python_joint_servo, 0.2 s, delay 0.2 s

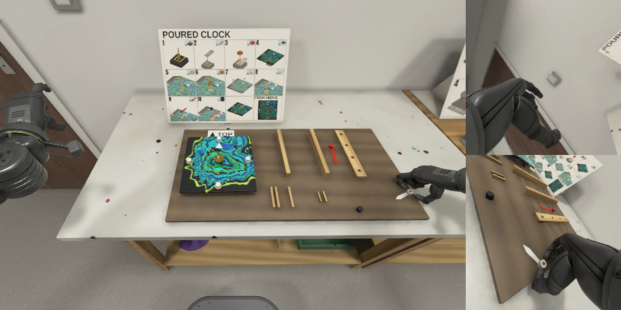R joints 108 101 -123 100 110 -46 -45, 400 -477 12, 0 0 -100, 84 54 0, 13, tips 14 21 91, 14 57 92, 5 36 62, -8 34 55, -18 33 50. L joints 112 95 -123 135 -15 -61 99, 506 405 216, 77 28 -57, -54 -19 -82, 45, tips 13 0 102, 13 -79 103, 5 -37 62, -8 -34 55, -18 -33 51. Torso joints 682. Base. Head 0 50. Camera 129 0 497, 64 0 -77, 0 -100 0
right.servo_j([1.877, 1.763, -2.143, 1.752, 1.916, -0.796, -0.784])
right.gripper.move(0.013)
right.move_thumb(0.014, 0.021, 0.091)
right.move_index(0.014, 0.057, 0.092)
right.move_middle(0.005, 0.036, 0.062)
right.move_ring(-0.008, 0.034, 0.055)
right.move_little(-0.018, 0.033, 0.050)
left.servo_j([1.956, 1.650, -2.149, 2.350, -0.266, -1.072, 1.727])
left.gripper.move(0.045)
left.move_thumb(0.013, 0.000, 0.102)
left.move_index(0.013, -0.079, 0.103)
left.move_middle(0.005, -0.037, 0.062)
left.move_ring(-0.008, -0.034, 0.055)
left.move_little(-0.018, -0.033, 0.051)
torso.move(0.682)
base.move(0.000, 0.000, 0.000)
head.move(-0.001, 0.873)

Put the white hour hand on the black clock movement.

right.servo_j([1.872, 1.759, -2.148, 1.750, 1.919, -0.785, -0.788])
right.move_middle(0.005, 0.036, 0.063)
left.servo_j([1.956, 1.649, -2.149, 2.349, -0.266, -1.071, 1.728])
left.move_thumb(0.013, -0.001, 0.102)
left.move_middle(0.005, -0.036, 0.063)
left.move_ring(-0.008, -0.034, 0.056)
left.move_little(-0.018, -0.033, 0.050)
head.move(0.000, 0.872)
